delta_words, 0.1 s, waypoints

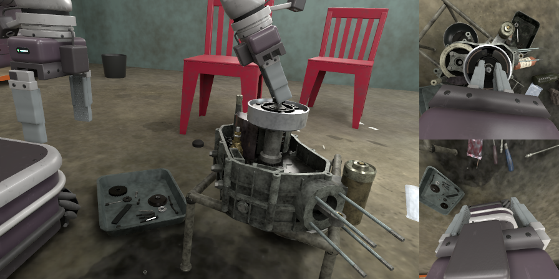R -218 144 412, 0 100 0, -21 0 -98, 94. L 140 105 535, 49 87 4, 7 1 -100, 23. Camera 559, 2 36 93, 100 -5 0

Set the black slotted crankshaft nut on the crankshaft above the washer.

R right 1 down 1 L down 1 cw 14 close 8
